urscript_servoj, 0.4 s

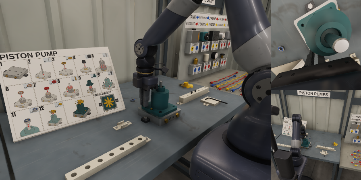R joints -8 34 102 0 45 -73, 449 55 56, 0 0 -100, -99 16 0, 14. Torso joints 524. Base. Camera -19 519 352, 70 -62 -34, -66 -75 1
servoj([-0.1414, 0.5859, 1.7725, -0.0049, 0.7838, -1.2678])
rq_move(223)
set_torso([0.524])
set_base([0.000, 0.000, 0.0000])

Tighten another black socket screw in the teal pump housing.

servoj([-0.1372, 0.5904, 1.7672, -0.0031, 0.7839, -0.7655])
rq_move(255)
set_base([0.000, 0.000, -0.0002])
